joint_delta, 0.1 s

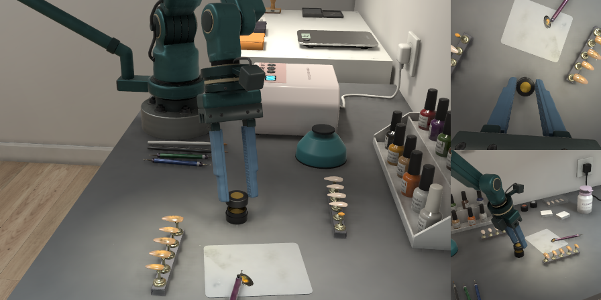R joints -31 31 106 -7 24 -166, 341 148 49, 31 13 -94, 40 -92 0, 31. Camera 971 194 406, -90 -9 -42, -10 99 0

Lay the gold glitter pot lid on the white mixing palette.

R500471478512551488490
